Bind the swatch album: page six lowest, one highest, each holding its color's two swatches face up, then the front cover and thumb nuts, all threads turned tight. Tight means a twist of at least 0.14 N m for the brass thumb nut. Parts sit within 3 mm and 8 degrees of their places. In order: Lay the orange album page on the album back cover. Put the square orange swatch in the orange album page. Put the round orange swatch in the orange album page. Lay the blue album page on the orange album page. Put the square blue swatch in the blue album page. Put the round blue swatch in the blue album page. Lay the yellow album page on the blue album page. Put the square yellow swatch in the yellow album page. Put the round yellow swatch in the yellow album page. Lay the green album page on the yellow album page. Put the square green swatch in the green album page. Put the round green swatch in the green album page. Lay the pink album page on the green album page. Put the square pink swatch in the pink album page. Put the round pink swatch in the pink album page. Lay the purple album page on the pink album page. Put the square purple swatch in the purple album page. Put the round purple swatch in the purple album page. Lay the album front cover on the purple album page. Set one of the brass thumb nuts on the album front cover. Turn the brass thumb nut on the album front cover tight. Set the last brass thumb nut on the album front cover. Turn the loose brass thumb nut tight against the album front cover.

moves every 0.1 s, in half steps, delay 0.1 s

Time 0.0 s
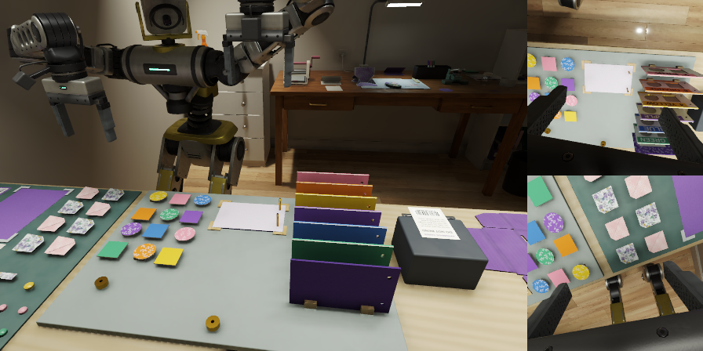C530 R397566408500600500404500530110e346522458 L494538409500600500596500471110e528502469

hold
B500500502
B500500507
B500500514
B500500521
L502500501 B500500527
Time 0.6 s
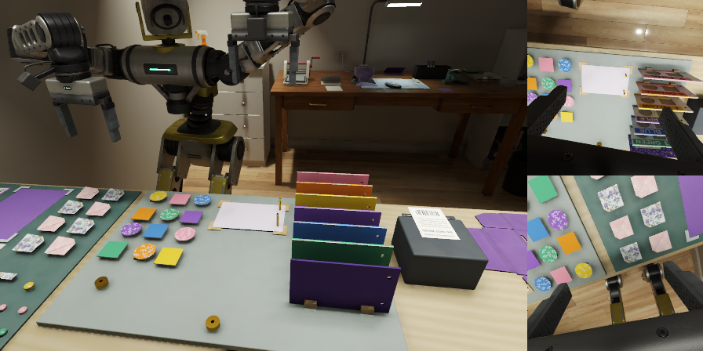C530 R401566408500600500403500526110e349522455 L498538412500600500597500474110e530502474

B500500533
R502500501 B500500540
B500500546
L502500501 B500500552
B500500557
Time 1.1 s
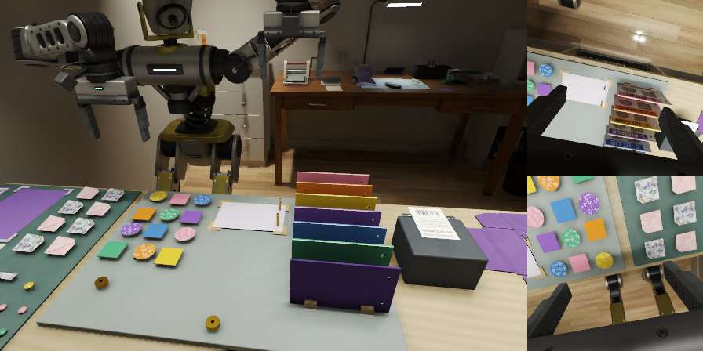C530 R420566406500600500400500510110e360522444 L515538425500600500600500490110e537502492

B500500562
R503500499 B500500566
B500500570
B500500573
B500500576
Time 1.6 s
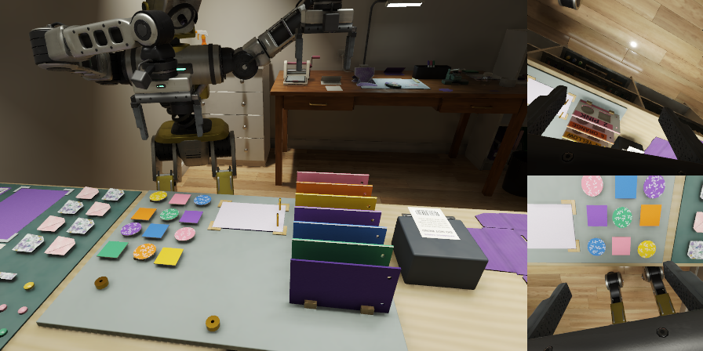C530 R451566409500600500401500484110e383522431 L537538453500600500599500516110e541503522

L499500502 B500500578
B500500580
B500500582
B500500583
B500500583
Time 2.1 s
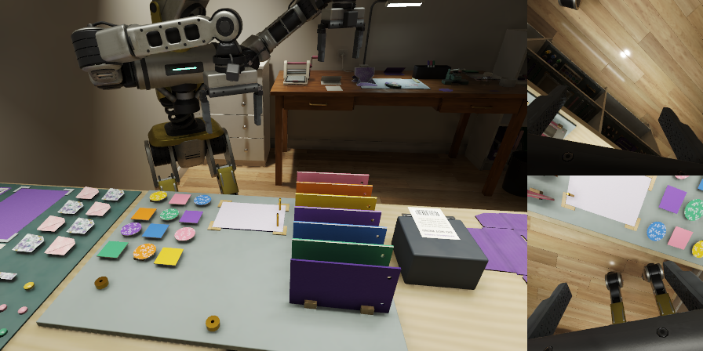C530 R484566423500600500411500454110e413522423 L553538492500600500589500546110e535503559

B500500582
B500500581
B500500579
B500500577
B500500575
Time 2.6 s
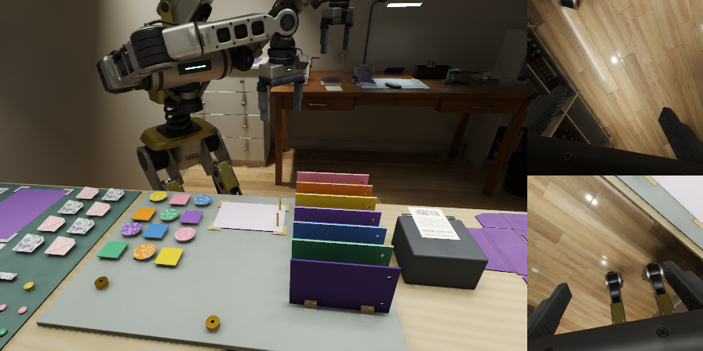C530 R511566447500600500429500429110e444522425 L556538533500600500570500571110e518503592

B500500572
B500500568
B500500563
B500500558
B500500554
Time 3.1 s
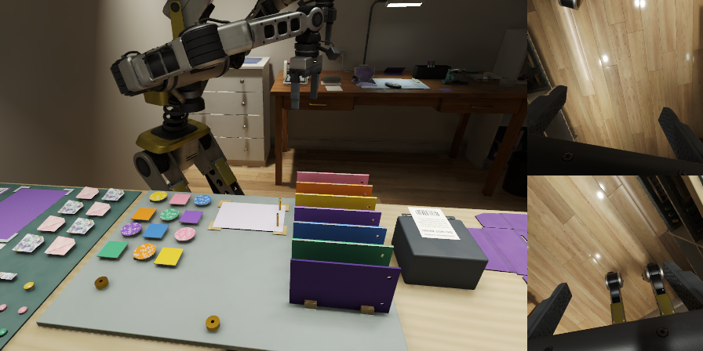C530 R527566472500600500450500414110e468522434 L548538567500600500550500587110e497503614

B500500549
R499500497 L501500498 B500500543
B500500536
B500500530
B500500524
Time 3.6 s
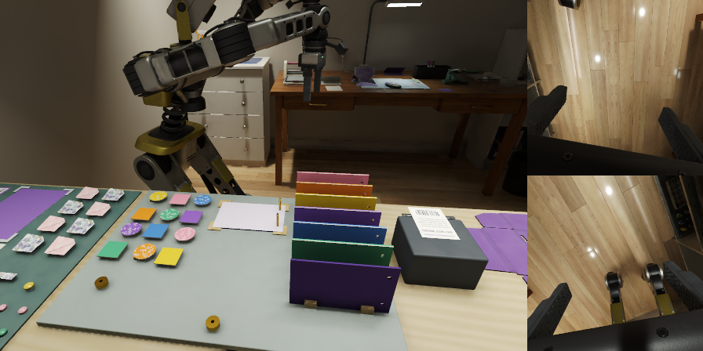C530 R534566489500600500464500407110e481522442 L540538586500600500536500593110e482503624

B500500517
R499500497 L501500498 B500500510
B501500504
R500500500 B508500500
B521500499
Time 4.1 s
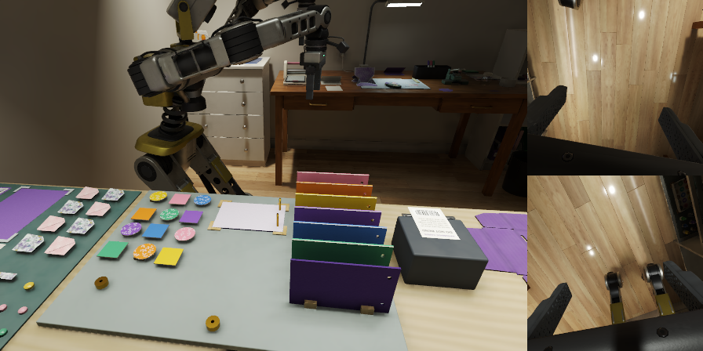C530 R536565493500600500467500406110e485522443 L538538590500600500533500595110e480502626

B535500500
B546500500
B554500500
B559500500
B560500500
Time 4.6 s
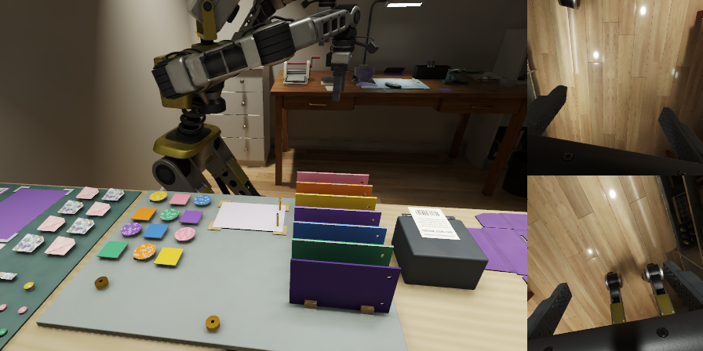C530 R564566483500600500467500406110e509522435 L566538580500600500533500595110e504502618

B558500500
B553500500
B545500500
B533500500
B520500500
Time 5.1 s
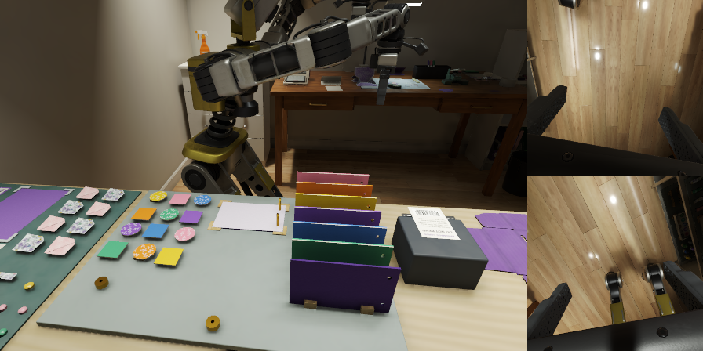C530 R587566475500600500467500406110e535522426 L590538572500600500533500595110e530502609

hold
L497498501 B501500496
B500500489
B502500481
B504500474
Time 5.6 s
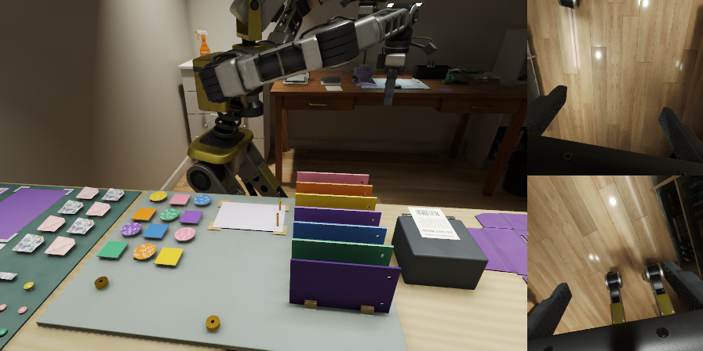C530 R587566471500600500464500407110e534522423 L593538568500600500536500593110e535502606

R499500497 L501500498 B506500467
B507500460
R501500498 B508500454
B509500448
L501500498 B509499443
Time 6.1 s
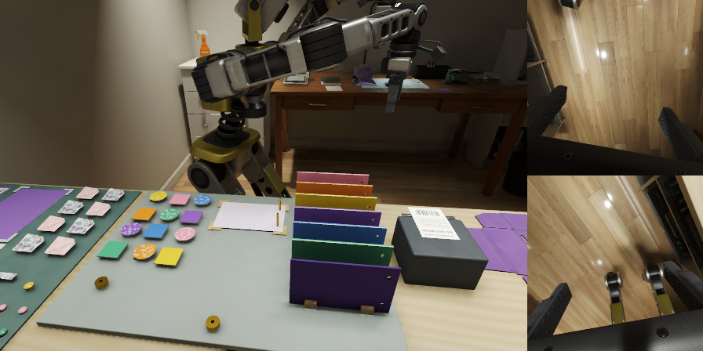C530 R584566452500600500450500414110e524522413 L606538546500600500550500587110e554502593

B510499438
R499500497 B511499433
B511499428
B511499425
B512499423
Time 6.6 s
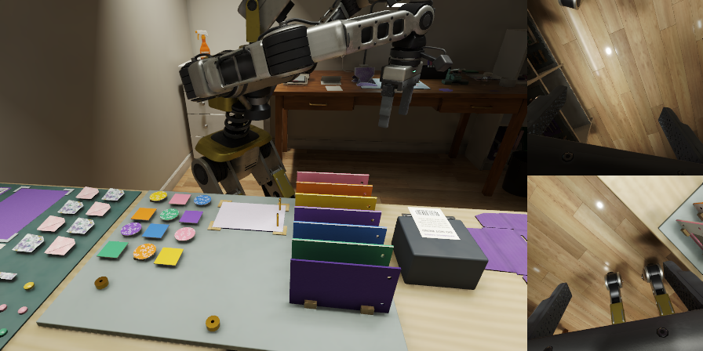C530 R570566419500600500427500432110e504522401 L618538503500600500573500568110e580502566

B512500421
R500500500 B513500419
B513499418
B513498418
L498500499 B512499418
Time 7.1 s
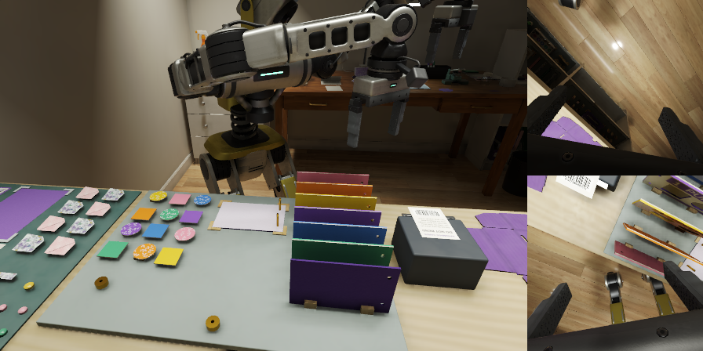C530 R545566390500600500409500458110e477522393 L617538455500600500591500542110e601502527

B512499419
L500500500 B512499422
B512499424
B512499427
B511500431
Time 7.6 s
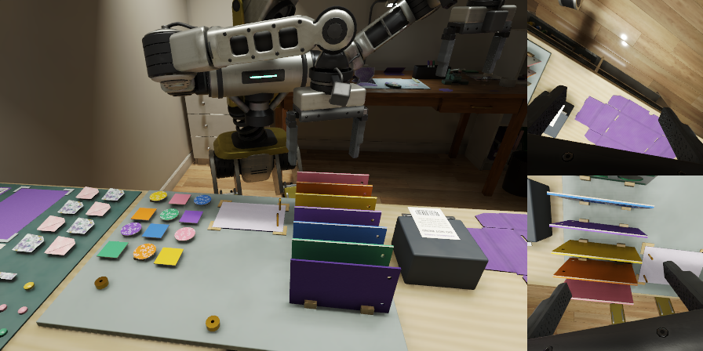C530 R517566373500600500401500484110e450522395 L604538416500600500599500516110e608502486

B510500436
B509499440
B508499445
R500500500 B507500451
L503500504 B507500458
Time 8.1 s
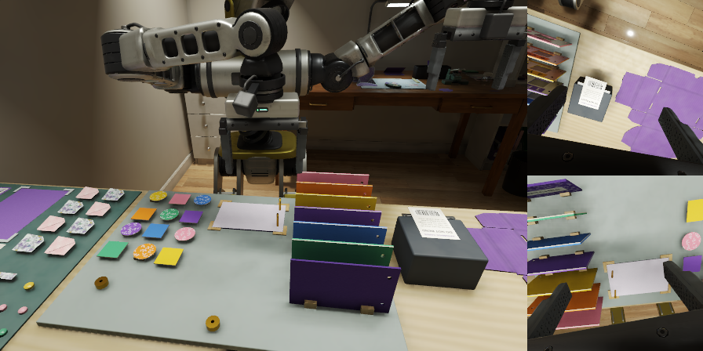C530 R490566365500600500400500508110e431522401 L584538386500600500600500492110e605502455

B506500465
B505500471
R502500501 B503500478
B502500485
L502500501 B501500493
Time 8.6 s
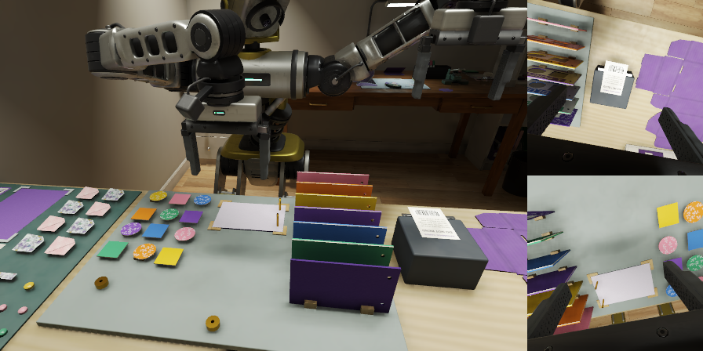C530 R480566363500600500401500516110e423522405 L576538376500600500599500484110e602502441

L502500501
hold
hold
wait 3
L501502498497498501500
L502504496496496503500
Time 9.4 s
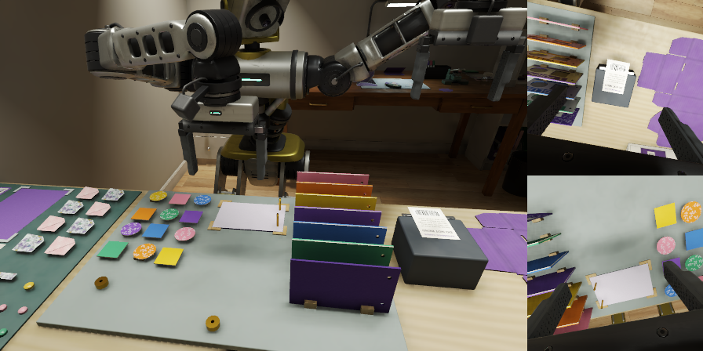C530 R480566363500600500401500517110e423522405 L576538376500600499599500484110e602503441

L503506493494496504500
L505508489490494506500
L506512487489492508500e512514512
L505514485487490509500e514518513
L502514481483488512500e518526513
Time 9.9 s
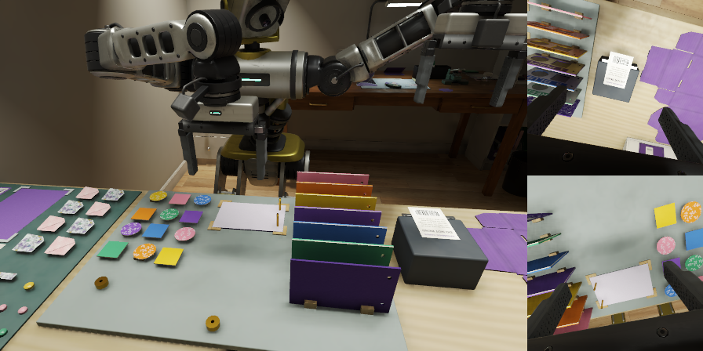C530 R480566363500600500401500517110e423522405 L577541373494599490599505490110e605507443

L500516476480488515500e520530514
L498518472479488516500e522536515
L494518471478486518500e522542510
L490516466476486522500e522546510
L481514462475488526500e521550508
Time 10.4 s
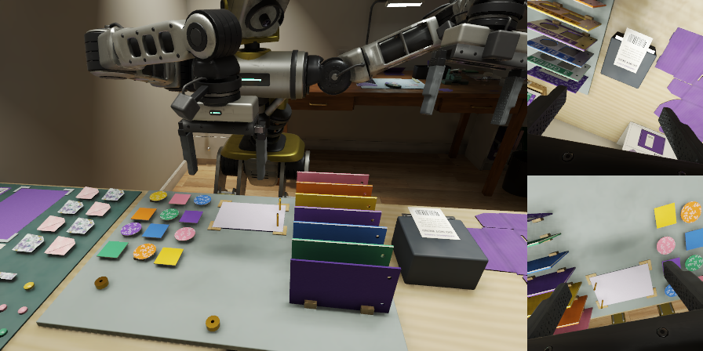C530 R480566363500600500401500517110e423522405 L576546365479593468598522500110e611517447

L473510458474490527500e519554502
L465504457471492528500e516556499
L457498455469494527500
L452490457466498524500
L449482458464504516500
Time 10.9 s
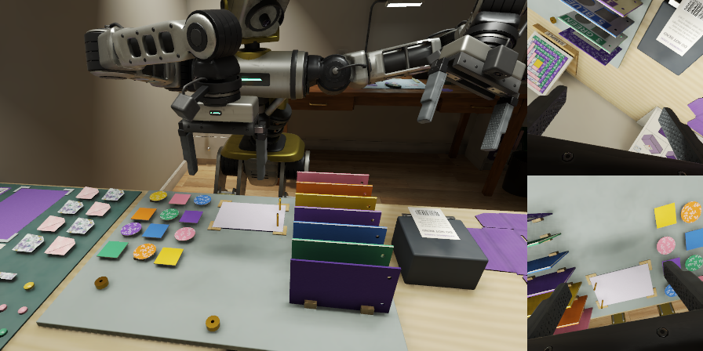C530 R480566363500600500401500517110e423522405 L567546354462575446590544498110e615533446

L450474461458512504500e504540487
L456470466452516490500e502534486
L468462469444520473500e502522487
L479458474437522455500e501510494
L492452480432522434500e502500501
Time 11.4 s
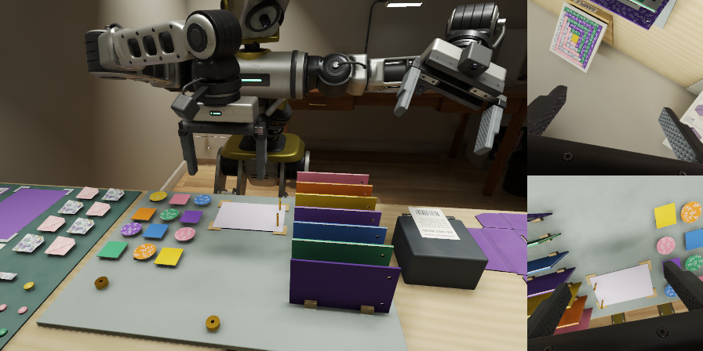C530 R480566363500600500401500517110e423522406 L555538345457548423590527467110e615541442

L502448487429520417500e503496508
L507444495427516407500e504492515
Re498502499 L506442501427514403500e504496520
L502438510427510398500e504496520
L496434518426508396500e507500523
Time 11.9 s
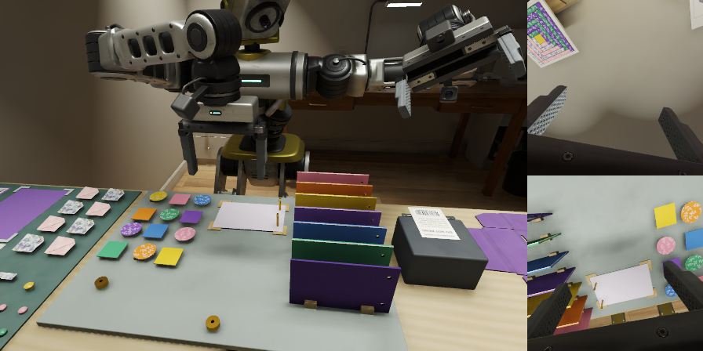C530 R480566363500600500401500517110e423522405 L555521343471513405556422472110e616540446

L489436528429506398500e505504522
L482436533427504401500e503504521
L470440539426504405500e504508520
L459444545427506412500e503512512
L445452549427510416500e502514505
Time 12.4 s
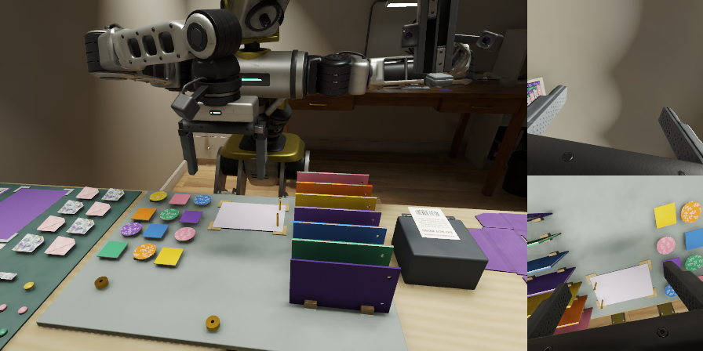C530 R480566363500600500401500517110e423522405 L550506352463479409476408531110e617542452

L435466553430516420500e503514499
L429486552435524427500
L428506550443530433500
L431528542455532436500
L440546538465532439500
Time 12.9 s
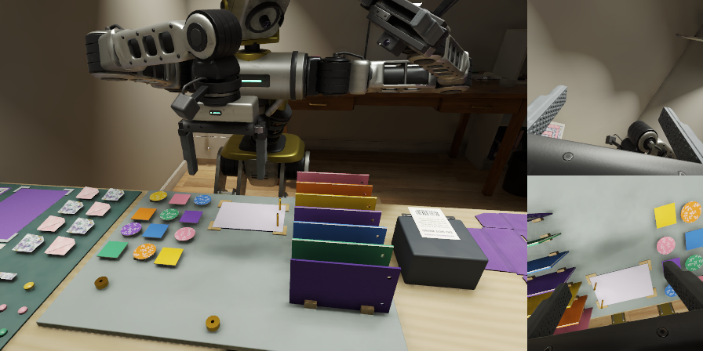C530 R480566363500600500401500517110e423522405 L530503367423471443446482582110e617544449

L451560532473532441500
L465570527481530442500
L477582520486528440500
L490588515489526439500
L506590510493522441500
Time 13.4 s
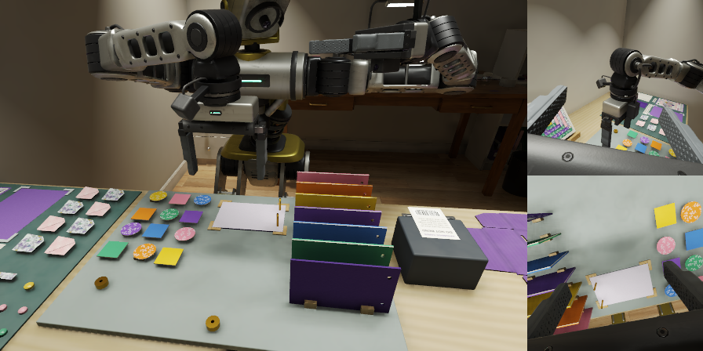C530 R480566363500600500401500517110e423522405 L521521374406508468470520593110e615543442

L522588506497520441500e496490476
L534584503499516442500e493490477
L547580500501512443500e495492478
Re502500501 L556574498503510442500e495480487
Re502498501 L563566497506508445500e494474488
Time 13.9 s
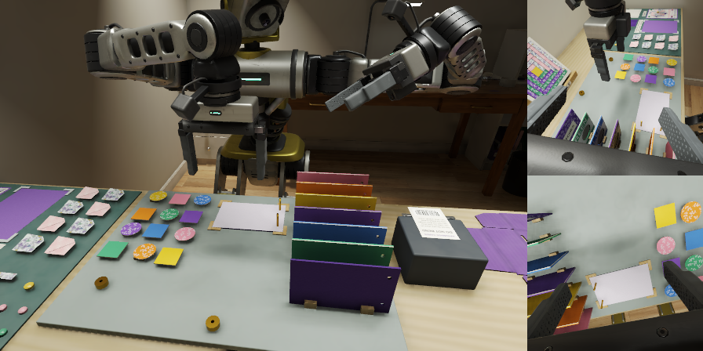C530 R480566363500600500401500517110e422522405 L530545374421558482501531595110e614541437

L581568497507506439500e494476488
L599566496510504432500e493470488
L598548498510502438500
L580530500510498452500
L570520502510496460500
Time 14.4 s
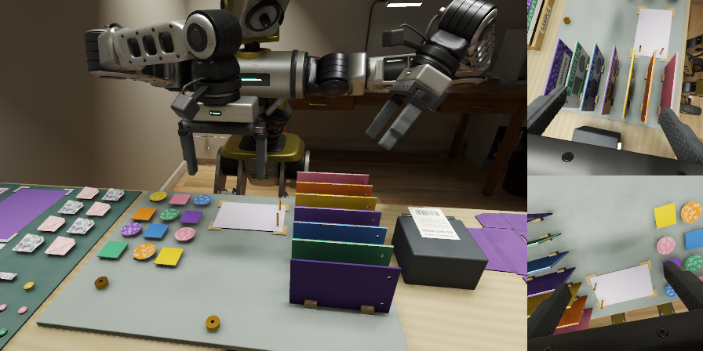C530 R480566363500600500401500517110e423522405 L550557374455588489516520597110e613535434

L567512503508496464500
L562508505509496467500
L557504505510496469500e495482496
L550500506508496475500e496482498
L541496506506494478500
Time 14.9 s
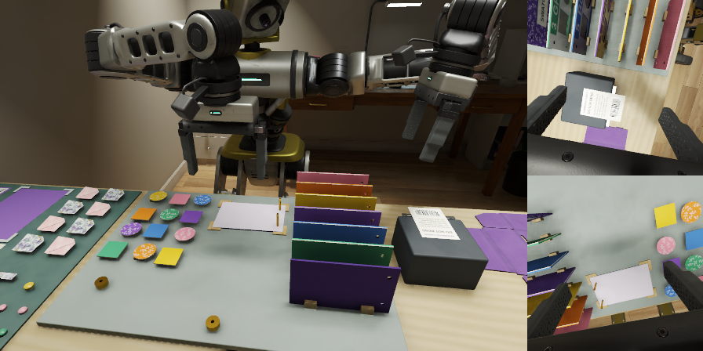C530 R480566363500600500401500517110e423522405 L567560375485599496516507598110e612532433

L535496506505494480500
L529496505505496485500
L520496505504498491500
L512498503503500495500
L506500501500500496500
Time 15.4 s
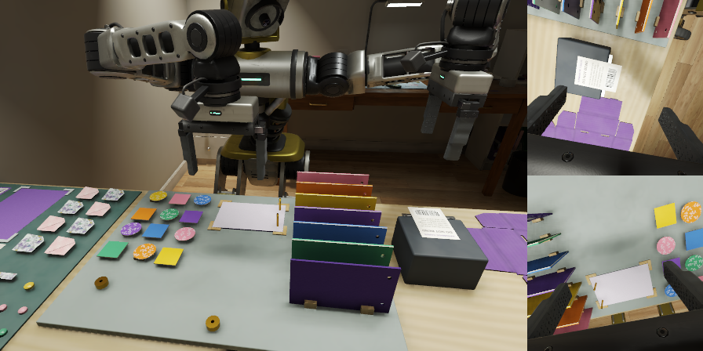C530 R480566363500600500401500517110e423522405 L576559376499600500513500599110e612531433

hold
L500500500
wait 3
R504500502501500498500
R511502505503502495500
R518502509504504491500e496500503
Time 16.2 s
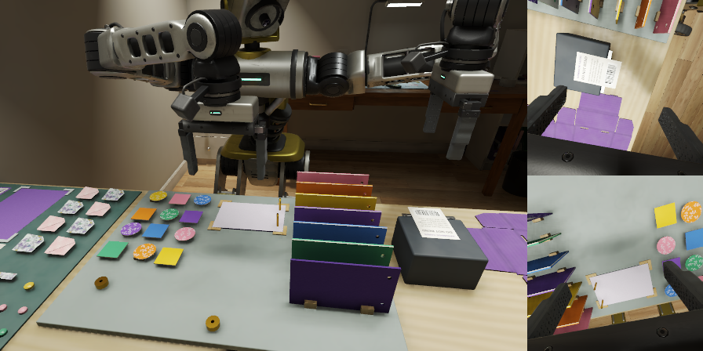C530 R480566363501600501401501517110e423522405 L576559376500600500513500599110e612531433

R524502514504506487500e495496502
R530502516507510481500e492494503
R537500520510512478500e492498503
R546498524514514476500e492500503
R552494529516518470500e490498502
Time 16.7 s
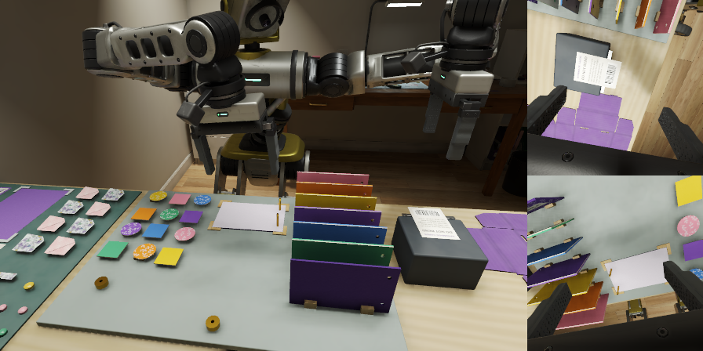C530 R490566368520598508405517528110e421521406 L576559376500600500513500599110e612531433

R556488531520522467500e488498503
R558482532524524467500e489496504
R561476534528528465500e488496503
R563468535533534463500e485496504
R563460530540538462500e484496506
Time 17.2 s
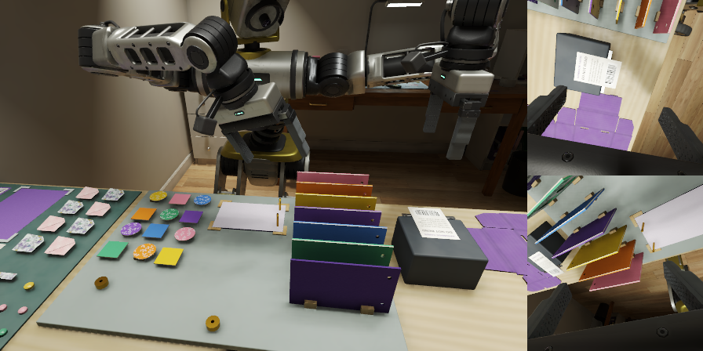C530 R505561377550584519422534553110e418520407 L576559376500600500513500599110e612531433

R559452524545542462500e484496506
R557444516551546462500e481496507
R551440504557548463500e482500505
R543440489563552466500e484496506
R532442475567556466500e481496507
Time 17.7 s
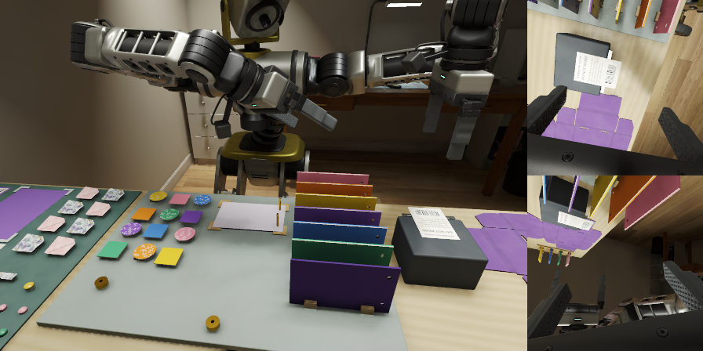C530 R521547380584549521466519592110e414519409 L576559376500600500513500599110e612531433

R521446461573560468500e479496508
R508456446578560471500e480496508
R495472436582562473500e480496508
R482492427585564476500e480498508
R466510422588566478500e480496508
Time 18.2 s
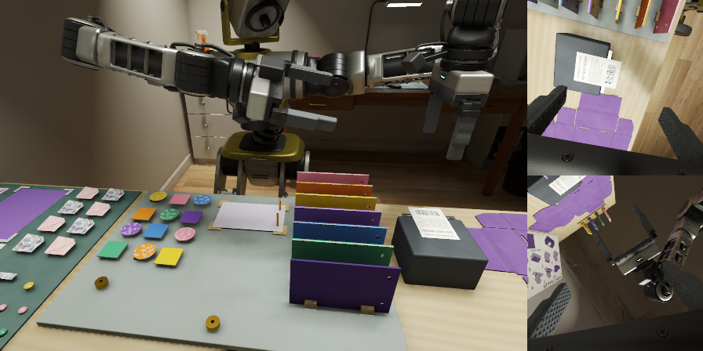C530 R522536365597517484522443579110e408517411 L576559376500600500513500599110e612531433

R453532422589568480500
R440554431590570483500
R428572441588570487500
R417584456587570490500e481494511
R410584475580570494500
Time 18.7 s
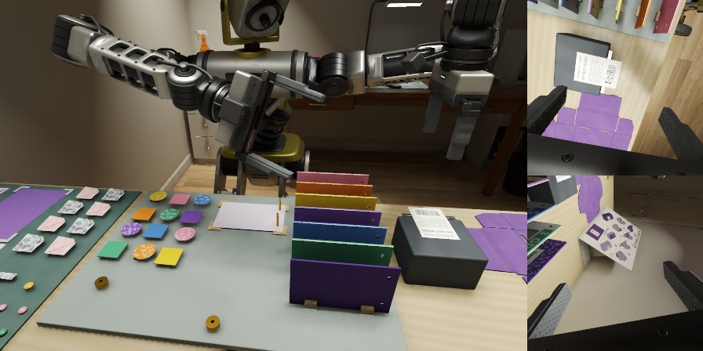C530 R505552347575535444533407487110e403516414 L576559376500600500513500599110e612531433

R408578494573568500500e481492513
R411558511564562504500e484488515
R416542527556554509500e483488516
R424528539548546512500e483488516
R430518549544538514500e484488515
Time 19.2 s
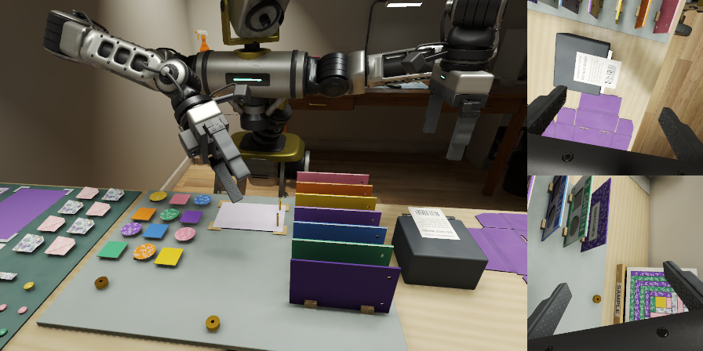C530 R483566351543569441512432428110e397514418 L576559376500600500513500599110e612531433

R439512557542532514500e486488515
R445508565541528515500e487490514
R449502569539522516500e487492514
R453498571537518515500
R458496569533514514500
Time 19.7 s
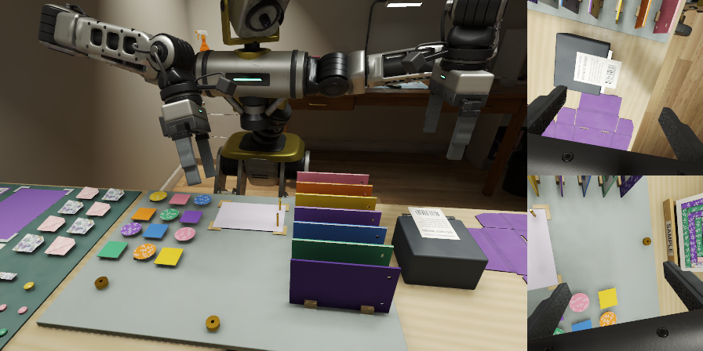C530 R467569368518592465495465406110e393511422 L576559376500600500513500599110e612531433

R464492567532510513500
R466490561527508513500e492498507
R472488553523506511500
R478490547522506510500
R481488540518504509500
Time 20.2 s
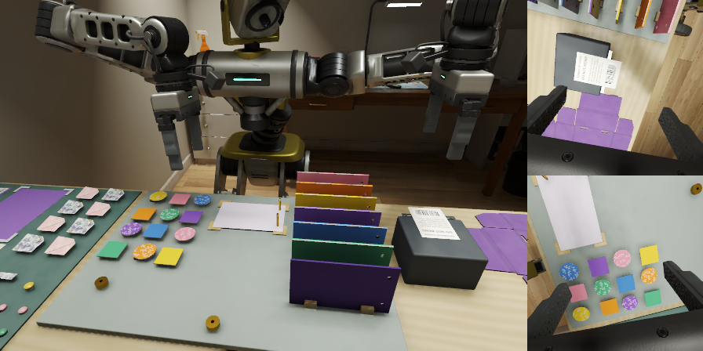C530 R457567386505599490489491401110e391509425 L576559376500600500513500599110e612531433

R484490530513502506500
R488494521509500504500
R494496513507500503500
R497498505
hold
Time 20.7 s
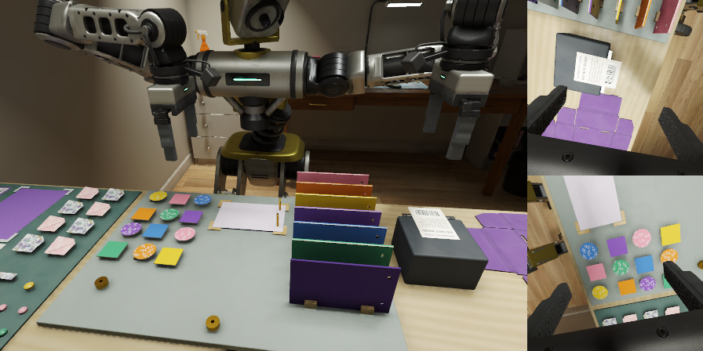C530 R454565392500600500487500401110e390509426 L576559376500600500513500599110e612531433

hold
R515514501 L479514508500500500460
R532528502 L455528516500500500460
R549544504 L437540521502500501460
R562556505 L424548526501500503460e494488490
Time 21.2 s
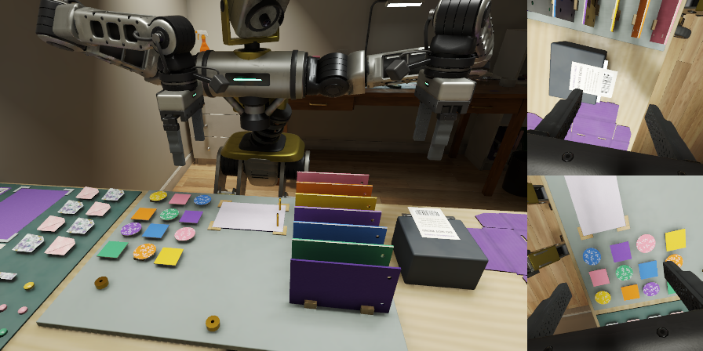C530 R462572393500600500487500401110e395510422 L565566380500600500513500599053e611531432

R566562505 L418552527499500502460
R564564504 L421552527500500500486
R556570504 L433556524
R545574504 L449556518
R531570504498500499500e535526477 L471546510
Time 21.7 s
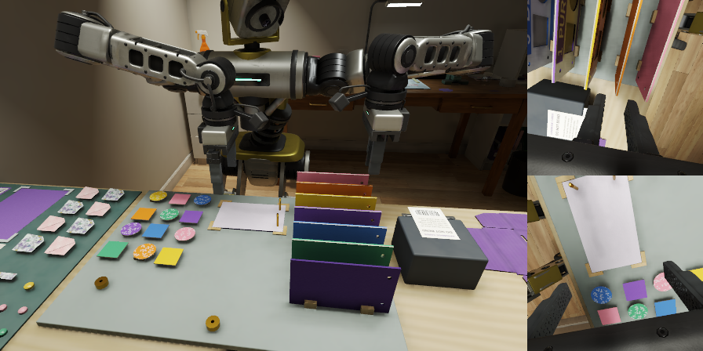C530 R477591394500600500487500401110e409517411 L547581386501600500513500599024e608527426

R517560501 L488532503
R508542502 L498516499499498502500
R502524501500500500500 L500504500
R500510500
hold
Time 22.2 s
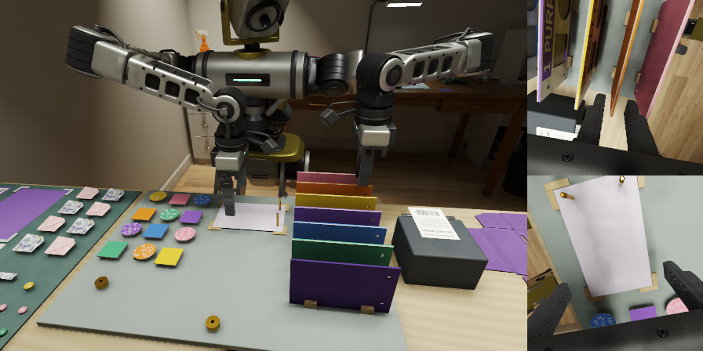C530 R479600394500600500487500401110e412521408 L547584386500600500512500599024e608528425

R500500500
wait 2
L498514499
L497528501
L499534502
L500536500
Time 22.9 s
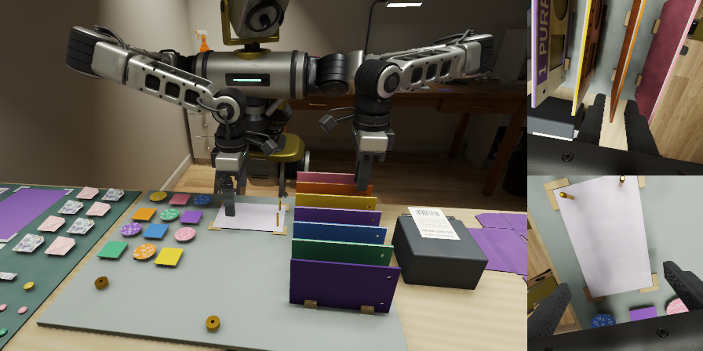C530 R479600394500600500487500401110e412521408 L546589386500600500512500599024e608530424

L500530500
L500520500
L500510500
hold
hold
